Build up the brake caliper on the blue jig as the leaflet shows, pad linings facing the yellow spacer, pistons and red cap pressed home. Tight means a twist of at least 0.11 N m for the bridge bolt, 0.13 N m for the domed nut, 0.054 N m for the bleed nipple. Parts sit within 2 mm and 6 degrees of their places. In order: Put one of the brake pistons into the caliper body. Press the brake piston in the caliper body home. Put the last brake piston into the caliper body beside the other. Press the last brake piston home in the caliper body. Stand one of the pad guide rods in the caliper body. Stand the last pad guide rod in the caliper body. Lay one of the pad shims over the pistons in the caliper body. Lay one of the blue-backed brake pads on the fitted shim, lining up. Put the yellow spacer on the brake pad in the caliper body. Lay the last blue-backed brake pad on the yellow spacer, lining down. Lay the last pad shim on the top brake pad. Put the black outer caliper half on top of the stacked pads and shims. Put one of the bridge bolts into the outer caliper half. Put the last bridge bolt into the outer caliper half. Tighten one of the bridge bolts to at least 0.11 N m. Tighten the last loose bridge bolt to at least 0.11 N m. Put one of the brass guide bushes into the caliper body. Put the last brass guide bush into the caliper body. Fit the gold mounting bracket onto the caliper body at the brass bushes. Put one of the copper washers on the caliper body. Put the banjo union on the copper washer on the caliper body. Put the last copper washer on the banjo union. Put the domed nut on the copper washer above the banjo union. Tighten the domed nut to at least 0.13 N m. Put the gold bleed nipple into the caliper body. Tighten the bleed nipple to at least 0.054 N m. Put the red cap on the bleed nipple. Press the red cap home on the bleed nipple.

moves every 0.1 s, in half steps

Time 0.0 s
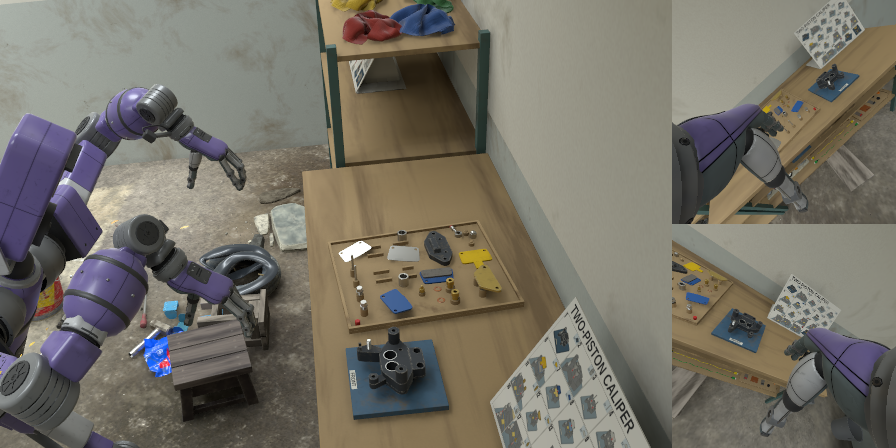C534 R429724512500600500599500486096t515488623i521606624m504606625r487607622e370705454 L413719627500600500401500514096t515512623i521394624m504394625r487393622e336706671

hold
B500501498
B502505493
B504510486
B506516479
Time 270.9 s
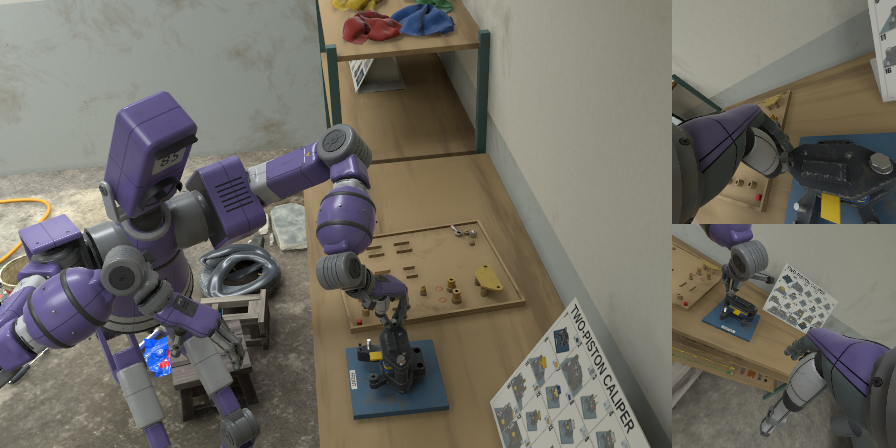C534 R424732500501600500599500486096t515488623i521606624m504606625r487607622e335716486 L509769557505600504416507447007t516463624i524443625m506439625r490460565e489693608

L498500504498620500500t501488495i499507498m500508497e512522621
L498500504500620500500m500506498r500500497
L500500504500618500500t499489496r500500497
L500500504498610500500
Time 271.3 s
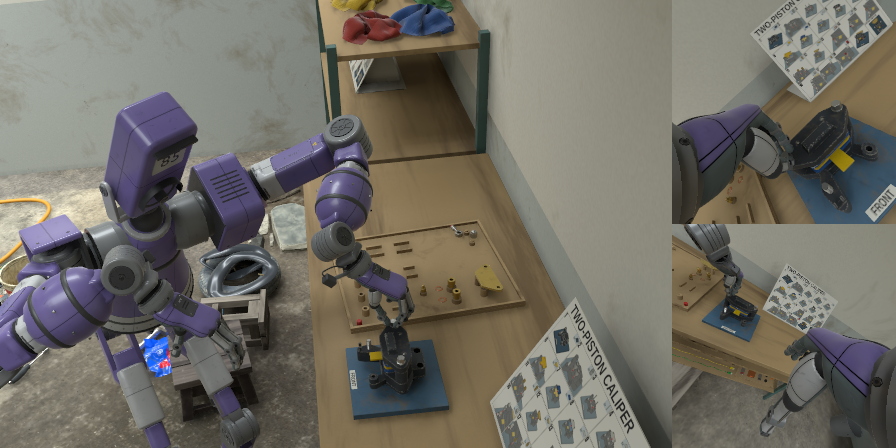C534 R424732500501600500599499486096t515488623i521606624m504606625r487607622e335716486 L509769557506600499404506528005t517463623i524444624m506441624r490460561e491701634

L502500504498602500500r500499497
L502500504500600500500t498488496
L504500502500596502500
L504500502498596502500r500499498
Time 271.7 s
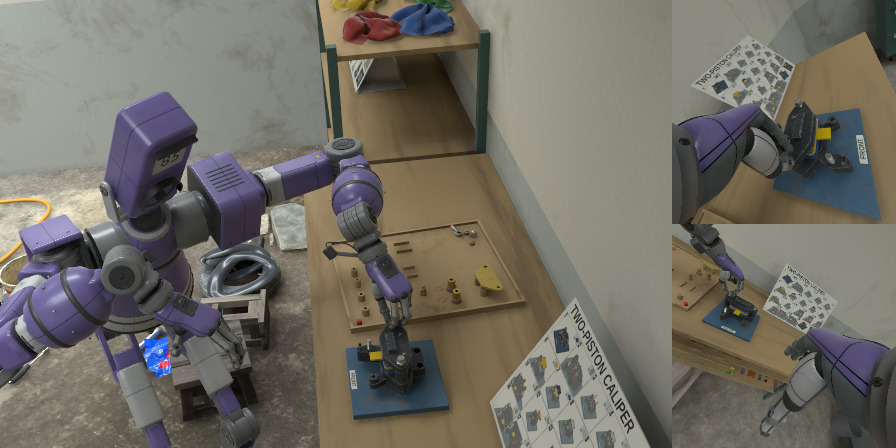C534 R424732500501600500599499486096t515488623i521606624m504606625r487607622e335716486 L509769557504600495445506583005t516463623i523444624m506441624r490459558e488725654

L506500501498592502500
L506500501498592502500
L506500501500590502500r500499499
L506500501498590502500e517420460
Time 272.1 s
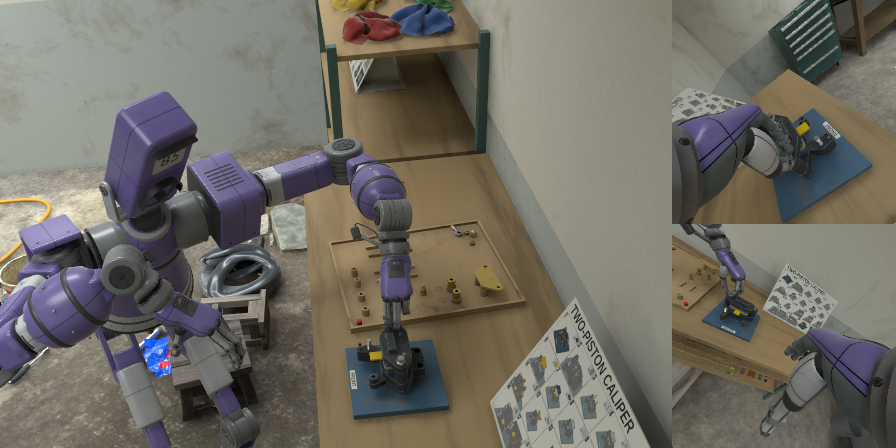C534 R424732500501600500599500486096t515488623i521606624m504606625r487607622e335716486 L509769558500600494507506600005t516463623i523445624m506441624r490458557e488725655

L508500499498588502500
L508500499500594502500
L507498495500604500500
L505498491498580502500t497490496
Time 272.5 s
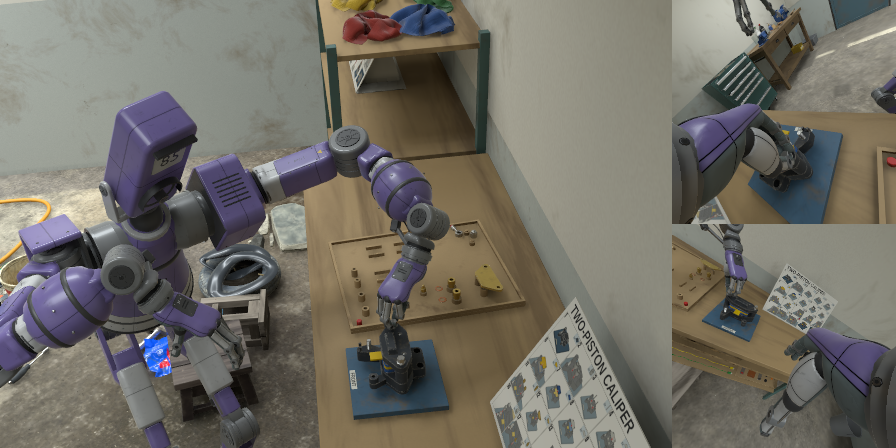C534 R424732500500600500599500486096t515488623i521606624m504606625r487607622e335716486 L510769558496600496568506573005t517462623i524444625m506441625r490457556e492710639

L503498492496540502500
hold
hold
L501496494
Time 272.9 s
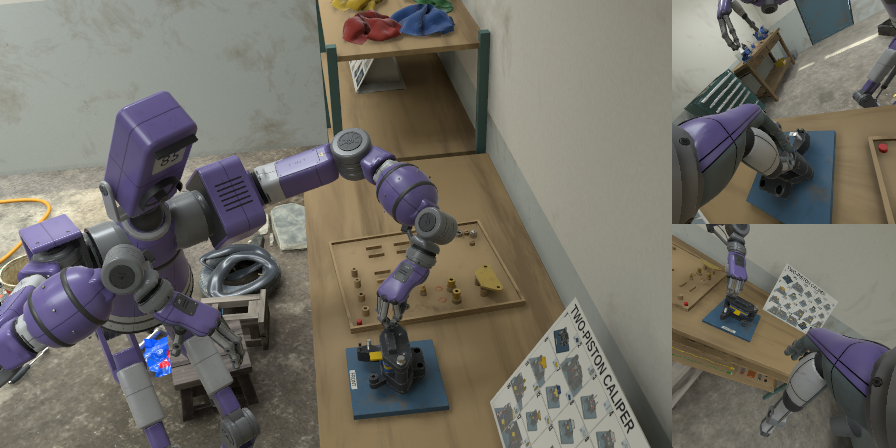C534 R424732500500600500599500486096t515488623i521606624m504606625r487607622e335716486 L510769558495600495575507566006t517463623i524444625m506441624r490457556e494709633

L502492496502490502500t498495498i499502499m500502499
L504492498502452502500t500499500i500499500m500499500
L502490498502412500500t500501500m500499500
L498492500500400500500t500501500i500499500m500498500
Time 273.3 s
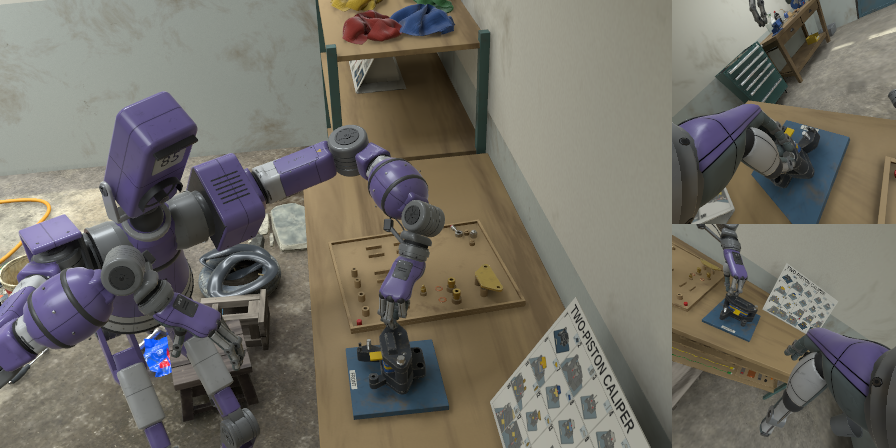C534 R424732500501600500599500486096t515488623i521606624m504606625r487607622e335716486 L510768558497600495543506590009t517465624i524441625m506440625r490457556e492712643

L496494498498406500500t500502500i500499500m500498500
L498500498500410500500t500503500i500497500m500496500
L498500496500408500500t500503500m500498500
L500500498500408500500
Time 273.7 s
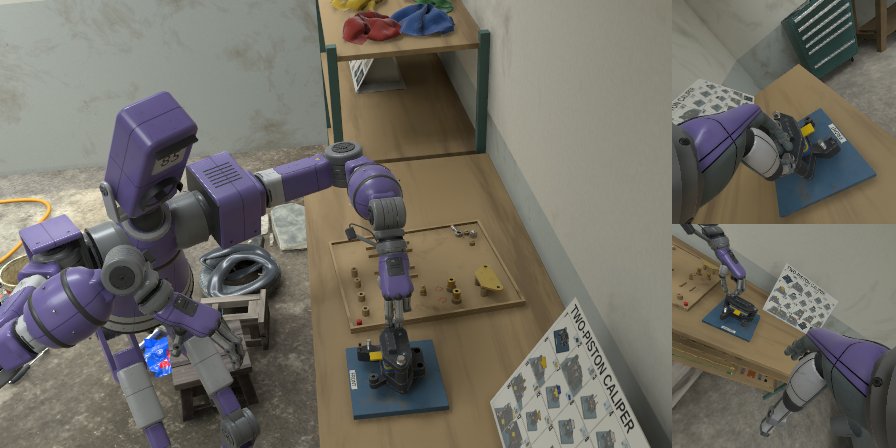C534 R424732500500600500599500486096t515488623i521606624m504606625r487607622e335716486 L509768557500600494480506598015t517468624i524439625m506436625r490457556e488728655

L502498498500406498500t500502500i500497500r500501503
L502498500500402498500t499502500m500499500r500501505
L500498500500400498500i500497500r500501505e514400464
L500500498500398500500t499502501r500501505e518384433
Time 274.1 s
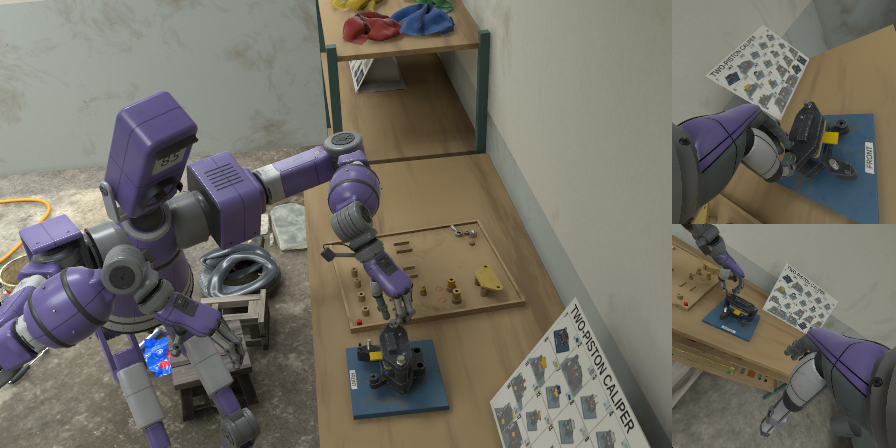C534 R424732500500600500599500486096t515488623i521606624m504606625r487607622e335716486 L509767558505600496422506563019t516469624i524436625m506436625r490458561e488720653

L499500494500398500500r500501505e519386399
L499500494500392500500r500501504
L499502494500384498500
L502504496500380498500m500500501
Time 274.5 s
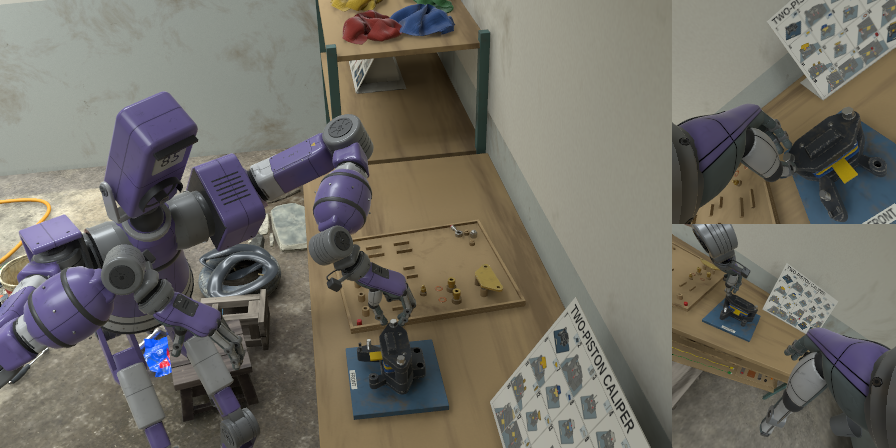C534 R424732500500600500599500486096t515488623i521606624m504606625r487607622e335716486 L509768557507600501401507490020t516471625i524435625m506436625r490460566e491698629

L502506496500382500500
L500504498500412500500t499500500
L500502498500456500500
L500500502500484500500
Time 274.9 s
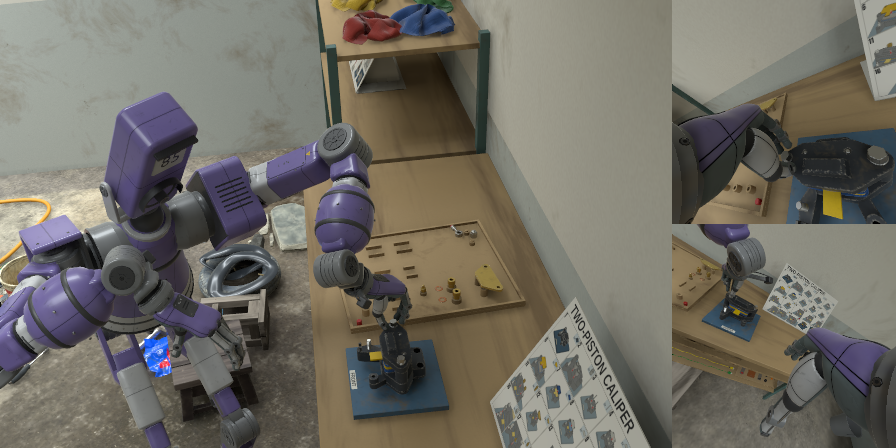C534 R424732500500600500599500486096t515488623i521606624m504606625r487607622e335716486 L509769556506600504418507443021t515471625i524435625m506435626r490460566e489694609

L500500502
hold
hold
L502500500500502500500t500495500i500503501m500505500
Lt500494500i500504501m500506500
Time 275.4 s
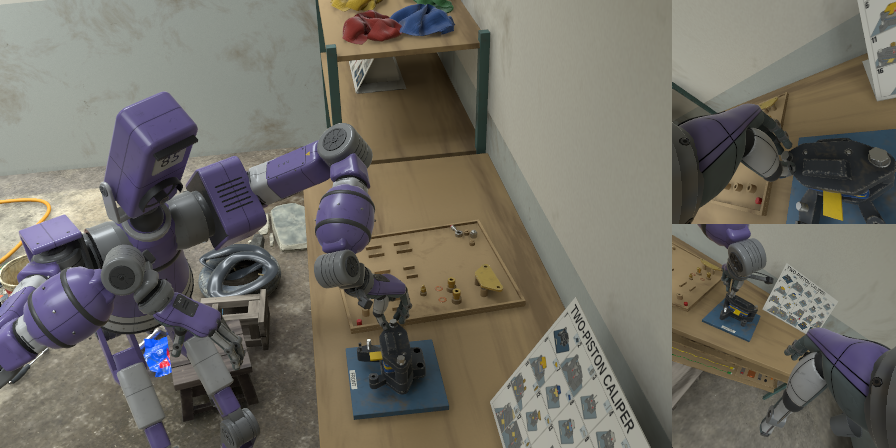C534 R424732500500600500599500486096t515488623i521606624m504606625r487607622e335716486 L509769557505600504419507442017t515469625i524436626m506438626r490460566e489694609

L500500498500500500500t500494500i500505500m500506500
L500500498500498500500t500494500i500507500
L500500498500500500500t500495500i500507500m500501499
Lt500499500i500506500
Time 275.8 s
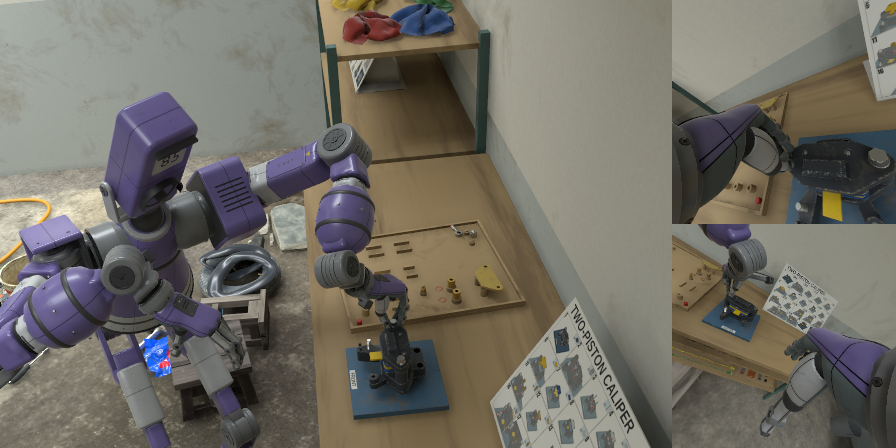C534 R424732500500600500599500486096t515488623i521606624m504606625r487607622e335716486 L509769556505600504419507442008t515464625i525443626m507439626r490460566e489694609

Lt500497499i499503499m500504499
L500502500500498500500t501488496i498505498m499509497r500500499
L500500500500500500500t502481493i498508496m499512495r500500497
L498500500500506500500t502481493
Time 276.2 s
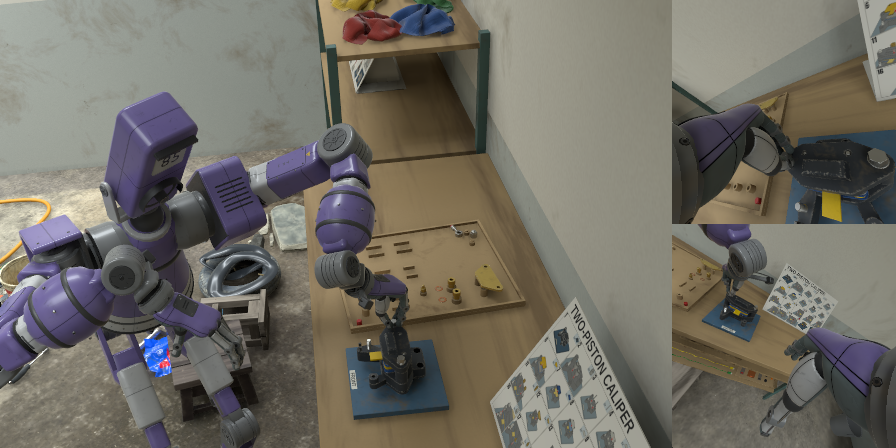C534 R424732500500600500599500486096t515488623i521606624m504606625r487607622e335716486 L509769556506600504418507442004t516462624i524446625m506440626r490460564e489694609

L498500502500528500500t501480492i498509496m500512494r500500497
L498500502500552500500t500484494i499503499r500500497
L498500504500566500500t500482493i499504499m500513494e510516571
L500500504498570500500t500480491m499514493r500500497
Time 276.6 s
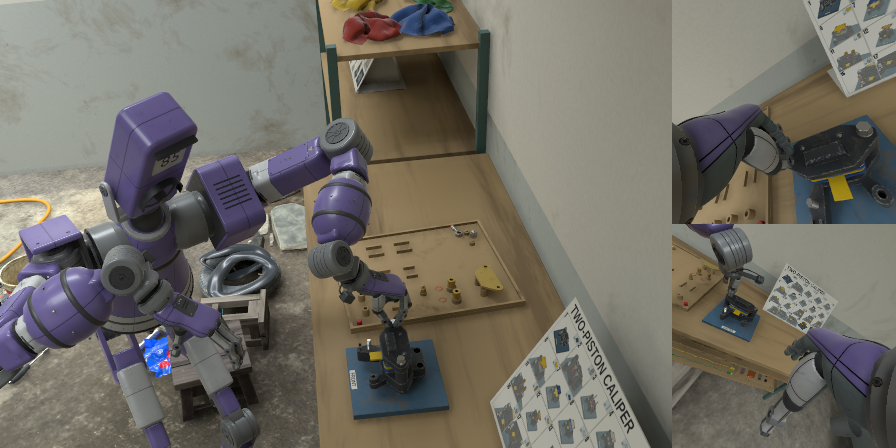C534 R424732500501600500599500486096t515488623i521606624m504606625r487607622e335716486 L509769557507600502403507475002t517461624i524448624m507440626r490459561e490695617

L500500504498570500500t500477490i498506498m499515493r500499497
L500500504500570500500t499477490
L502500502500570500500r500499498
L502500502500570500500r500499498
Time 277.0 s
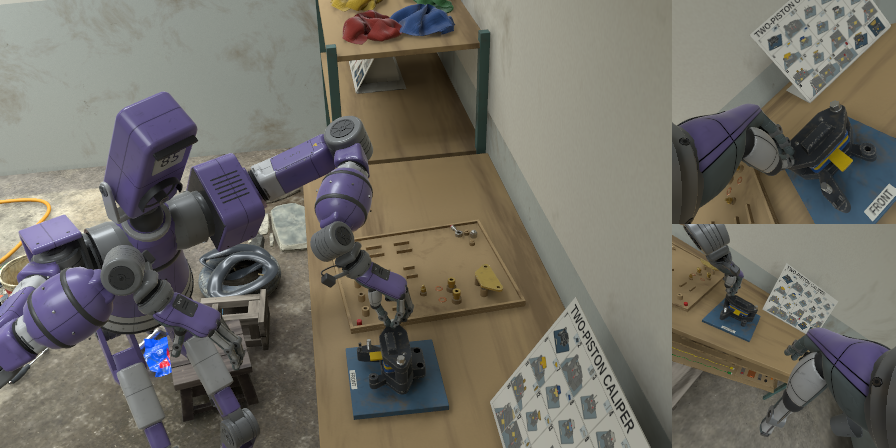C534 R424732500501600500599499486096t515488623i521606624m504606625r487607622e335716486 L509769557506600498403507525002t517461624i523449624m507441626r490458558e491702635

L504500504500570500500
L504500504500570500500
L506500501498570500500
L506500501498570500500t498477490i499504498r500499499
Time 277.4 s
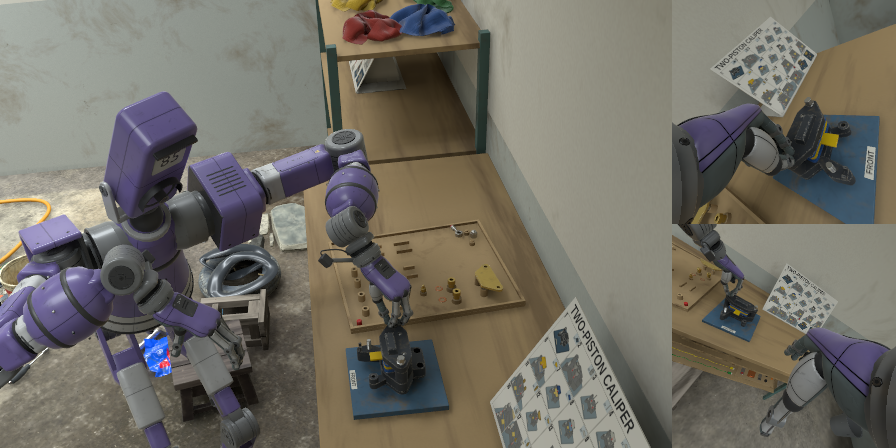C534 R424732500501600500599499486096t515488623i521606624m504606625r487607622e335716486 L508769557505600495427506568002t517461624i523449624m507441626r490458556e489718651

L506500501498570500500
L506500501500570500500
L508500499500570500500
L508500499498564500500t497477490
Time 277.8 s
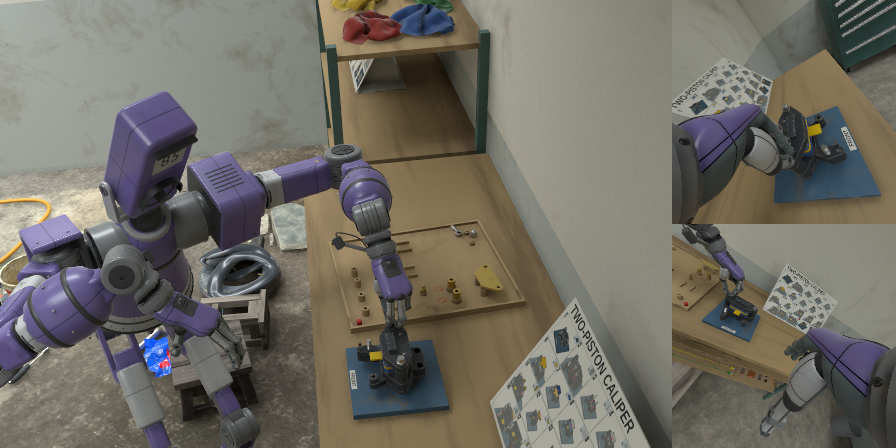C534 R424732500501600500599499486096t515488623i521606624m504606625r487607622e335716486 L509769558502600494468506594002t517462624i523449624m507441626r490457555e487730656

L508500497498542500500
hold
hold
Lt496477489i499502499
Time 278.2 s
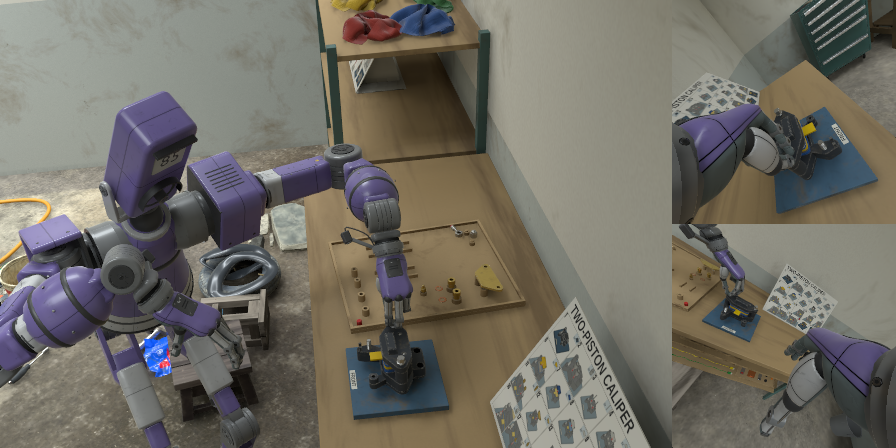C534 R424732500501600500599499486096t515488623i521606624m504606625r487607622e335716486 L509769558501600494481507598002t517462624i523449624m507441626r490457555e487730656

L506500497500504500500
L506500497500528500500
L508500497500554500500
L508500497500568500500t495477490
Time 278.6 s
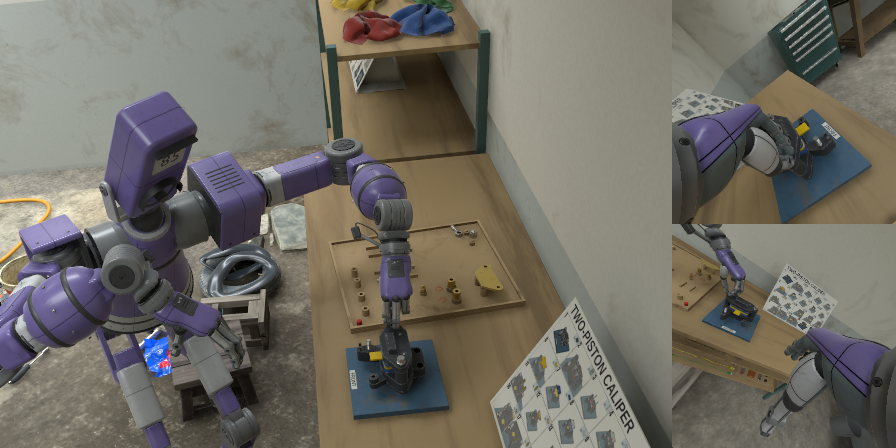C534 R424732500501600500599499486096t515488623i521606624m504606625r487607622e335716486 L509769558499600494506506600002t517462624i523449624m507441625r490457555e488725655

L510500497498570500500
L509500495498570500500
L509500493498568500500
L507498493498542500500
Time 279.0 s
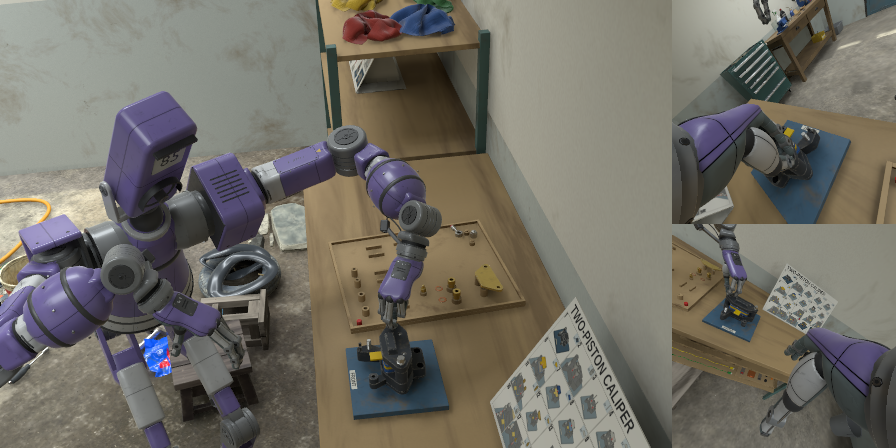C534 R424732500501600500599499486096t515488623i521606624m504606625r487607622e335716486 L509769558496600495551507586002t517462624i523449624m507441626r490457555e491713644

hold
Lt494477490i500501500
L505498491500500498500
hold
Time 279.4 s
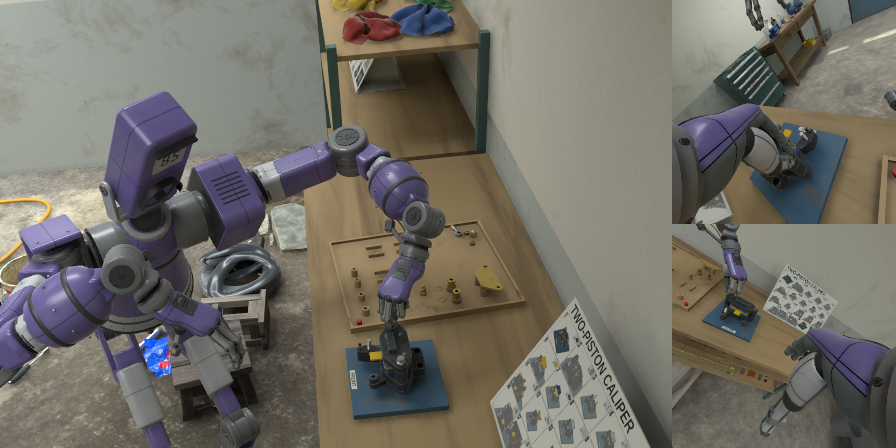C534 R424732500501600500599499486096t515488623i521606624m504606625r487607622e335716486 L509769558496600495554507584002t516462624i524449624m507441626r490457555e492712642

Lt495482493m499511495
L505496491t498494498i499500500m500504499
L505494493500492500500t500501500i500499500m500499500
L505492495500462500500i500498500
L504492496500430500500t499501500i500497500m500498500e483550564
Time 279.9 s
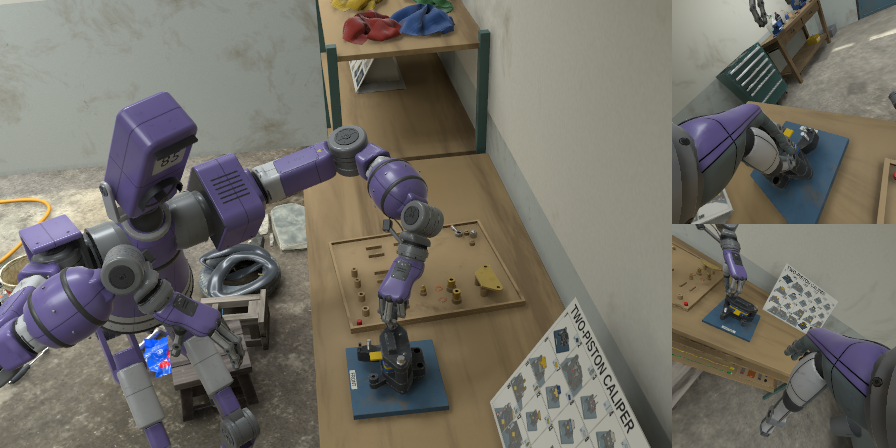C534 R424732500500600500599500486096t515488623i521606624m504606625r487607622e335716486 L509769558496600495546506589006t518464624i524447624m507440626r490457555e491713645

L502492496500412498500t499502500i500497500m500498500
L502494496500408498500t499505499i500493500m500494499r500501502
L500498496498406500500t498507499i500490500r500501505
L500498496498408500500t498506500i499490501m500497500r500501506
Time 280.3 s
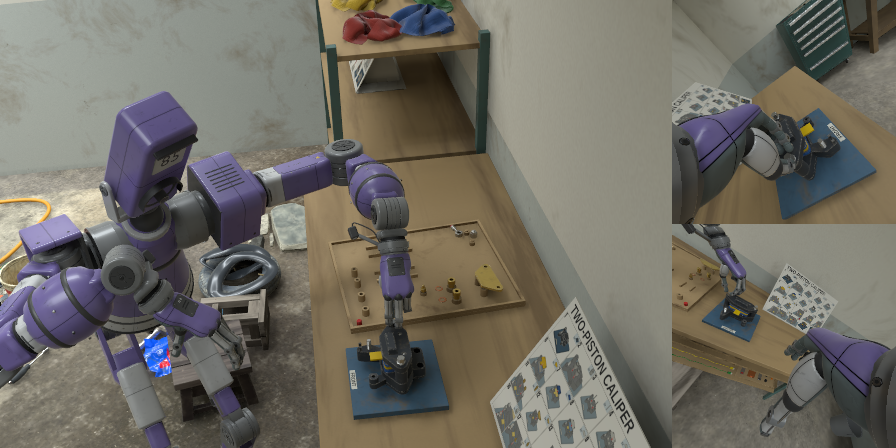C534 R424732500500600500599500486096t515488623i521606624m504606625r487607622e335716486 L509768558501600494485506599016t516469624i524440624m507435625r490458557e488728655

L500498498500406498500t499503500i500495501r500501505
L500500498500406498500r500501505
L500506498500408498500i500501500r500501504
L500506496498420500500r500501504
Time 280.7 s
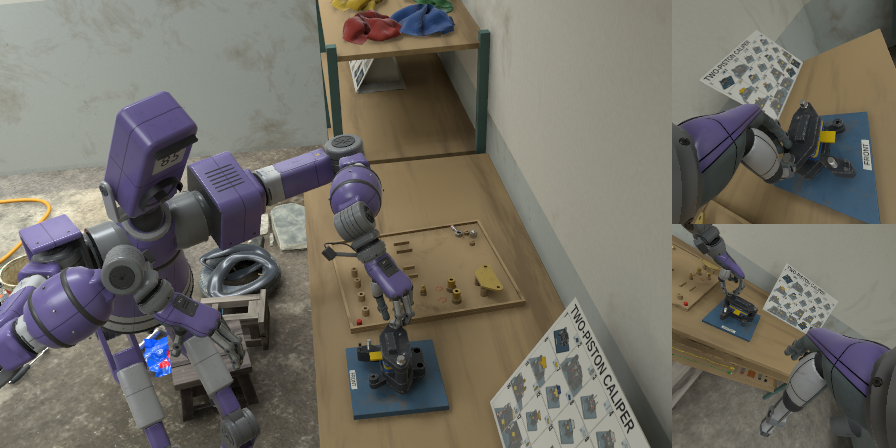C534 R424732500500600500599500486096t515488623i521606624m504606625r487607622e335716486 L509768557505600496427506568022t515471624i524435625m507434626r490459564e489719652

L500504496498454500500
hold
L500500502500498500500
hold
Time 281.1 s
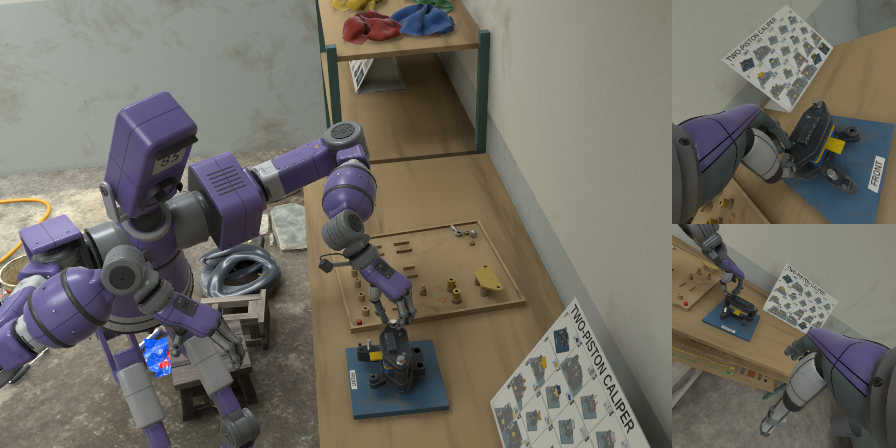C534 R424732500500600500599500486096t515488623i521606624m504606625r487607622e335716486 L509768557506600496415507552022t515471624i524435625m507434626r490460566e490711647

hold
L500502500t500498500i500504500m499505499
Lt500497501i500505500m499506500
Li500505500m500506500
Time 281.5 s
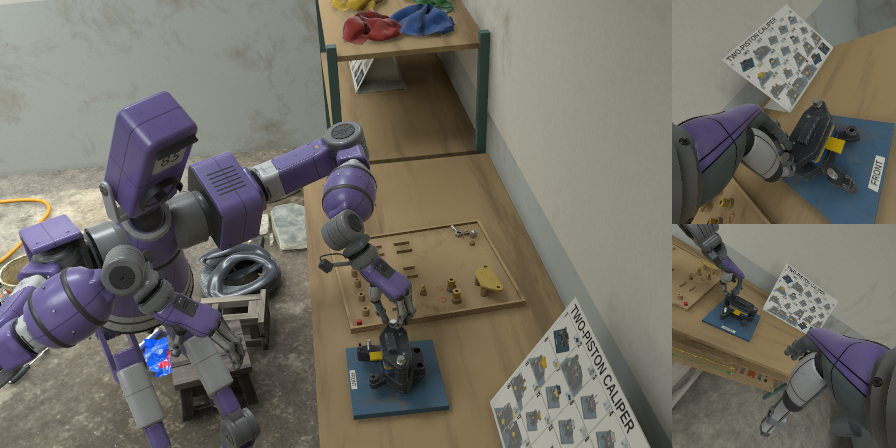C534 R424732500500600500599500486096t515488623i521606624m504606625r487607622e335716486 L509769557506600496415507552016t516470624i524439626m506439626r490460566e490711647

L498500500500498500500t499496500i500505500m500505500
L498500500500500500500t499495500i500505500m500506500
Lt500494500i500505500m500501500
Lt500495500i500506500m500501499
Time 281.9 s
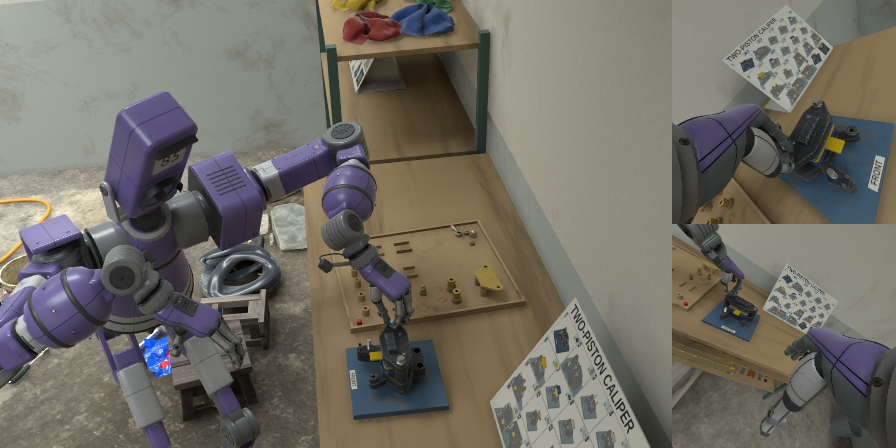C534 R424732500500600500599500486096t515488623i521606624m504606625r487607622e335716486 L509769557506600496415507552008t515466625i524444626m506441627r490460566e490711647

L500500500500498500500t500500499i500506500
L500502500500500500500t501491497i499504498m500508497r500500499
L500502500500506500500t502484494i498507496m499512495r500500497
L500500502500526500500t502481493
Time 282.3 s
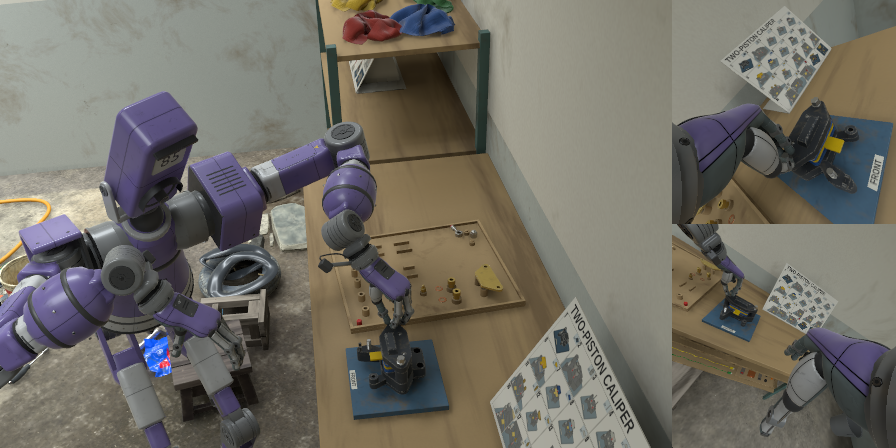C534 R424732500500600500599500486096t515488623i521606624m504606625r487607622e335716486 L509769557506600496417507555005t515464624i524447625m506442626r490460564e490712647

L500500502500548500500r500500497
L502500502500560500500i498507497m500511495r500500497
L502500502500562500500t500481493i498508497m500512495
L502500502500564500500t499479491i497509496m500513494r500500497
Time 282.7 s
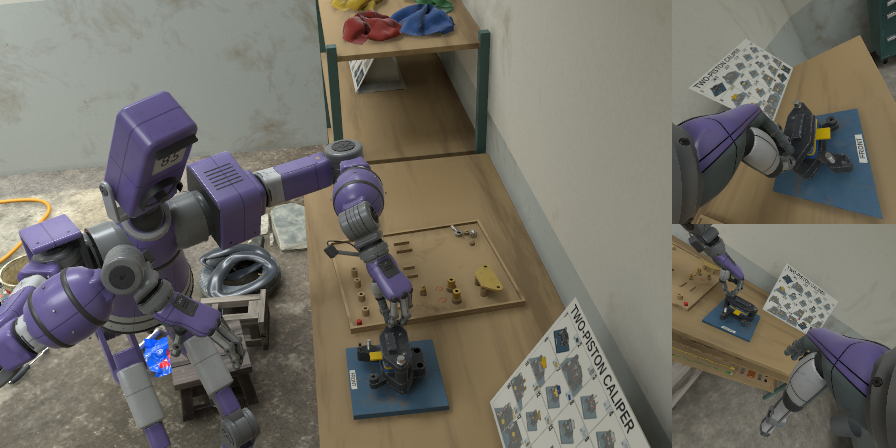C534 R424732500501600500599500486096t515488623i521606624m504606625r487607622e335716486 L509769557504600494446507584003t518463624i524447625m506443626r490460561e488726655

L502500500500564500500t498477491r500500497
L504500500500564500500
L504498500498560500500r500499497
L504498500498540500500
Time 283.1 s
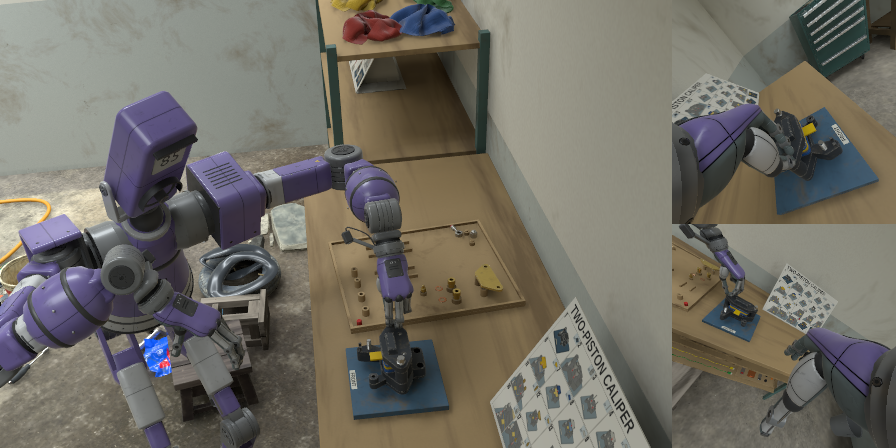C534 R424732500501600500599500486096t515488623i521606624m504606625r487607622e335716486 L509769557500600493486507599003t518463624i523448624m506443626r490459558e487730656

hold
Lt497477490r500499499
hold
Lt497483494i499506498m499509496
L504496500t499494498i500502499m500503498
L504494500502494500500t500501500i500499500m500499500r500501500
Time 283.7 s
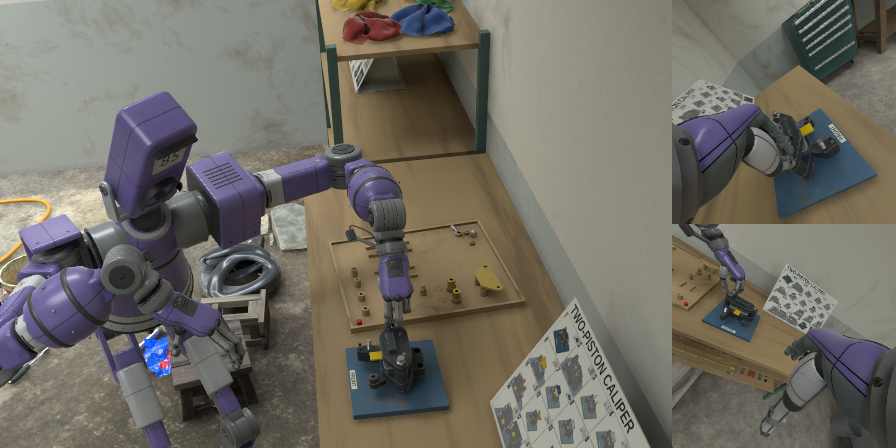C534 R424732500500600500599500486096t515488623i521606624m504606625r487607622e335716486 L509769558500600493489507599003t518464624i524448625m506443626r490458556e487729656

L502494498502464500500t500501500
L500492498502430498500t500502500i499498500m500498500
L500492500500410498500t500501500i499498500m500498500
L500494500500404498500t499505500i500493500m500494500r500500502
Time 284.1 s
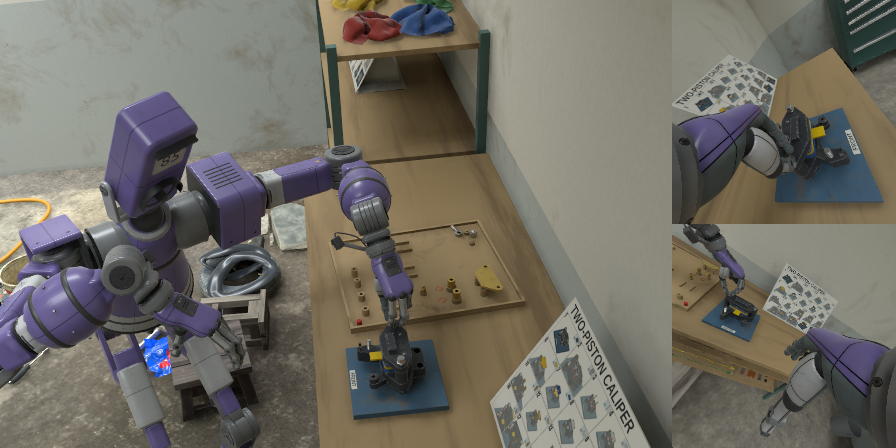C534 R424732500500600500599500486096t515488623i521606624m504606625r487607622e335716486 L509767557503600494451506587009t518466625i523445625m506441626r490459556e487729656

L498500498500402500500t498505500i500491500m500494500r500501505e517394454
L498504496500400500500r500500507e521388419
L497510494500398500500t498502500r500501506
L497506494500426498500r500500505
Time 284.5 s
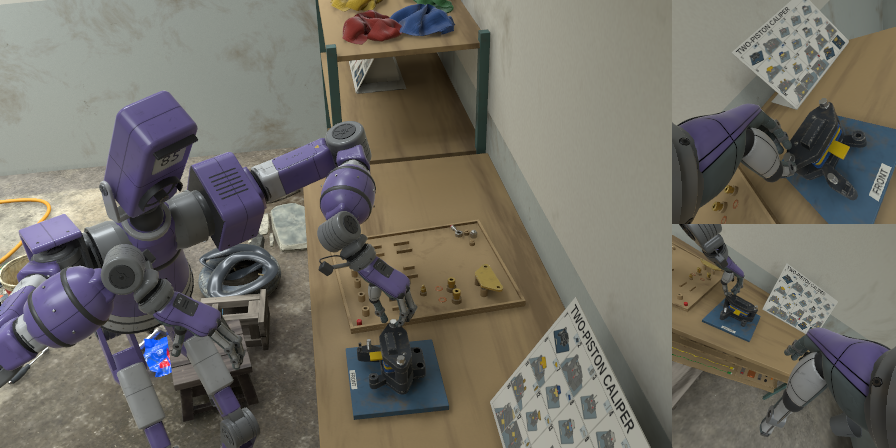C534 R424731500500600500599500486096t515488623i521606624m504606625r487607622e335716486 L509768557506600498406507534021t516471625i523436625m506435626r490459563e491707641

L498504498500466500500
Lt499500500
hold
Lt499497500m500503500
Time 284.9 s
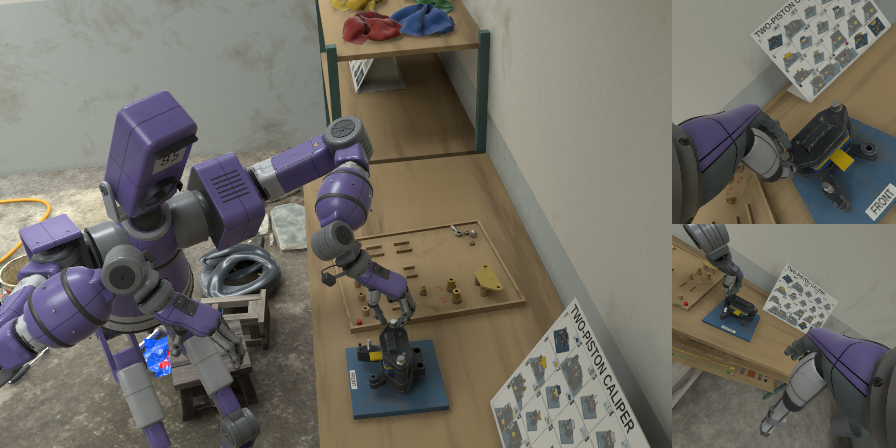C534 R424732500500600500599500486096t515488623i521606624m504606625r487607622e335716486 L509769557507600499402507519021t515471625i523436625m506435626r490459566e491702635

Lt500494500i500503501m500506500
L502500500500502498500
Lt500494499i500504500m500506499
L500500500498498500500t500495500i500506500m500506500
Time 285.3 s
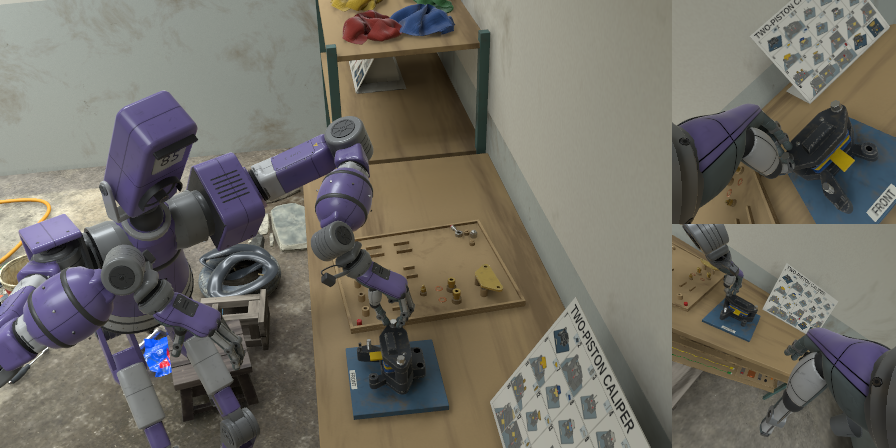C534 R424732500500600500599500486096t515488623i521606624m504606625r487607622e335716486 L509769557507600499402507520012t515466625i523438626m506440626r490459566e491703635

L500500500498498500500t499500500i500506500m500504500
L500500500500502500500i500505500m500501499
Lt500500499i500506499
L500500500500498500500t500496499i500503499m500504498
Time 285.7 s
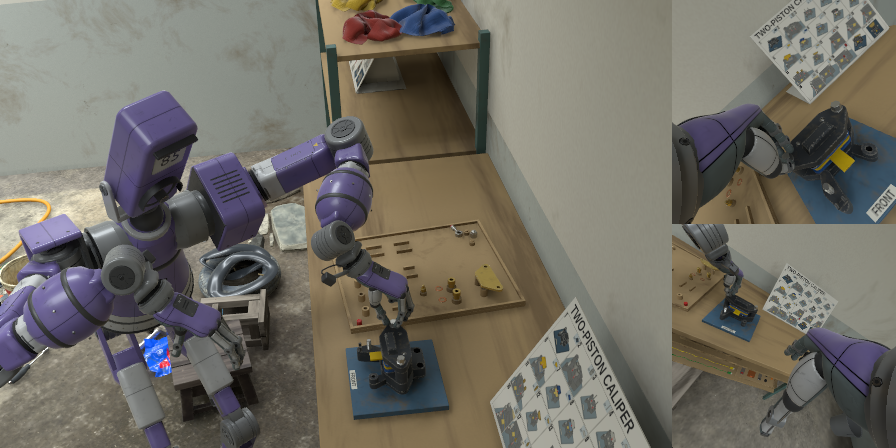C534 R424732500500600500599500486096t515488623i521606624m504606625r487607622e335716486 L509769557507600498402507520009t515467625i524444626m506441626r490459566e491703636

L500500500500498500500t501487496i499506498m500509497r500500499
L498500500500502500500t502480494i498508497m499511496r500500497
L498500500500524500500i498508497
L500500502500548500500m499511495r500500497
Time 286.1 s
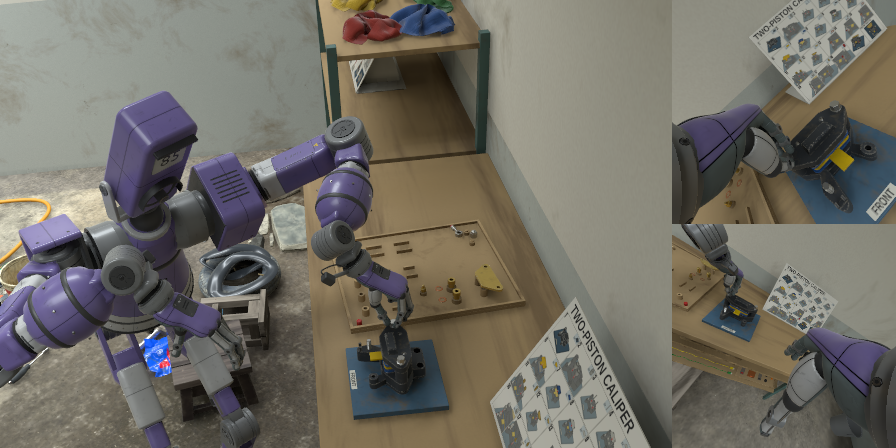C534 R424732499500600500599500486096t515488623i521606624m504606625r487607622e335716486 L509769557507600498403507525005t516464624i524445625m506442626r490459563e491704638

L500500504500564500500t501484494r500500497
L502500502500568500500t500483493i498509496
L502500502500568500500t499480492i498510496m499512495r500500497
L502500502500570500500t499478491i498511495m499513494r500499497
